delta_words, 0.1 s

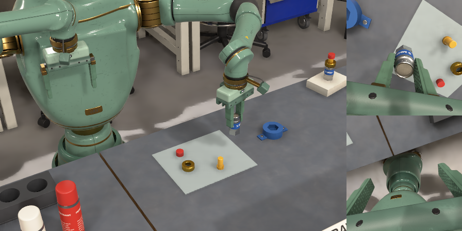R -297 750 1242, 0 100 0, -92 0 -39, 110. L 148 901 1288, 1 100 0, -71 0 -71, 31. Base. Camera 1004, -2 56 83, 100 3 0

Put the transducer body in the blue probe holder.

R right 0 tipaway 0 L right 47 down 1 away 27 ccw 7 close 31 B500500500
